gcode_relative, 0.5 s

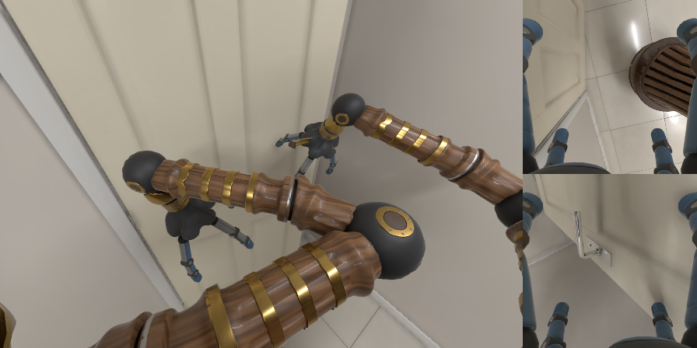R 789 -78 1201, 47 27 -84, 87 -33 38, 195, tips 0 -110 179, 111 1 178, 1 110 179, -109 0 179. L 454 182 1126, 18 -28 -94, -25 -94 24, 195, tips 0 110 179, 110 0 179, 0 -110 179, -110 0 179. Camera 123 8 1627, 78 9 -61, 12 -99 0

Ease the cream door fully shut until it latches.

T1 G91 G1 X75.0 Y37.2 Z-2.7 A1.0 B-1.3 C7.5 S195.4
T1 M100 (index) -1.4 -1.3 0.3
T2 G91 G1 X-0.4 Y-0.6 Z0.1
